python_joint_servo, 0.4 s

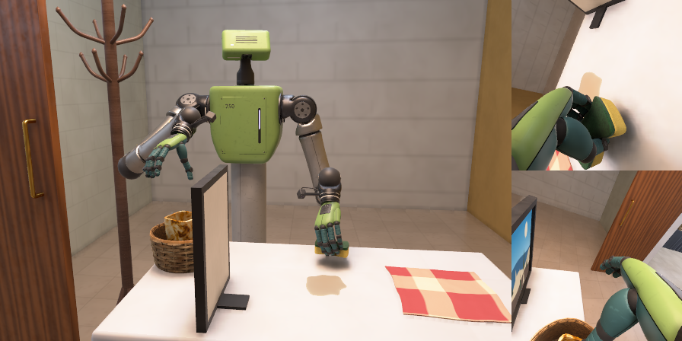R joints 51 27 -46 119 12 -102 77, 577 -113 1076, 34 16 -93, 88 -42 24, 96, tips 15 -21 118, 21 115 119, 4 115 120, -12 116 116, -28 112 97. L joints -1 16 7 117 16 -77 -26, 479 330 844, 10 29 -95, -93 35 1, 25, tips 17 -28 123, 21 -68 125, 4 -69 125, -13 -69 122, -28 -69 110. Camera 1623 281 1305, -97 -15 -19, -15 99 -1
right.servo_j([0.884, 0.472, -0.806, 2.073, 0.211, -1.777, 1.344])
right.gripper.move(0.096)
right.move_thumb(0.015, -0.021, 0.118)
right.move_index(0.021, 0.115, 0.119)
right.move_middle(0.004, 0.115, 0.120)
right.move_ring(-0.012, 0.116, 0.116)
right.move_little(-0.028, 0.112, 0.097)
left.servo_j([-0.019, 0.282, 0.122, 2.039, 0.281, -1.339, -0.451])
left.gripper.move(0.025)
left.move_thumb(0.017, -0.028, 0.123)
left.move_index(0.021, -0.068, 0.125)
left.move_middle(0.004, -0.069, 0.125)
left.move_ring(-0.013, -0.069, 0.122)
left.move_little(-0.028, -0.069, 0.110)

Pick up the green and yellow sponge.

right.move_ring(-0.013, 0.115, 0.117)
right.move_little(-0.028, 0.113, 0.096)
left.servo_j([0.168, 0.255, 0.099, 1.875, 0.190, -1.366, -0.396])
left.gripper.move(0.018)
left.move_thumb(0.015, -0.027, 0.124)
left.move_index(0.020, -0.065, 0.125)
left.move_middle(0.004, -0.065, 0.125)
left.move_ring(-0.013, -0.063, 0.121)
left.move_little(-0.028, -0.064, 0.110)
